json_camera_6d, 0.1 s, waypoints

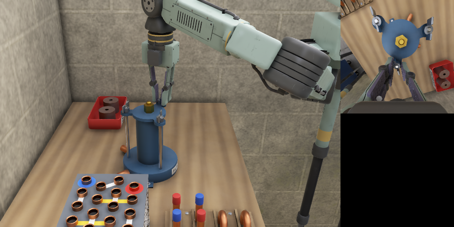R -25 -48 936, -1 89 45, -92 -18 34, 19. Base. Camera 568, 0 -89 -45
{"arm": {"position": [-0.025, -0.048, 0.936], "rotation": [-0.380, 0.416, -0.826, -0.925, -0.177, 0.337], "gripper": 0.019}, "base": [0.000, 0.000, 0.000]}

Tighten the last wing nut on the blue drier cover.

{"arm": {"position": [-0.025, -0.048, 0.936], "rotation": [-0.509, 0.385, -0.770, -0.861, -0.230, 0.454], "gripper": 0.019}, "base": [0.000, 0.000, 0.000]}
